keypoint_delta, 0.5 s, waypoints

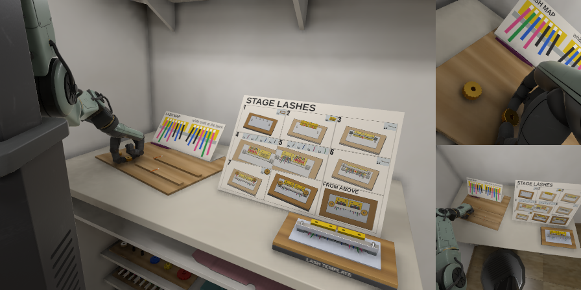R -308 378 915, 2 100 3, 63 -3 78, 9, tips 23 35 129, 24 75 130, 8 52 80, -13 49 71. Base. Camera 384, 1 32 95, 100 -3 0

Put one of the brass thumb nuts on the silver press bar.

R535458479506500506495501492t501506498i501492497m500501496r500501496 B500500500
